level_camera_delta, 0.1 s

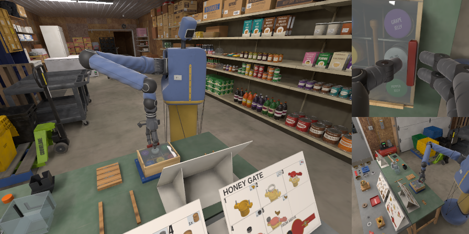R -152 589 826, 0 99 -11, -43 10 90, 26, tips 0 -25 176, 15 24 178, -15 23 178. Base. Camera 1485, -1 44 90, 100 2 0

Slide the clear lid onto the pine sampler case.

R501497500500500500501t500500500i500500500m500500500
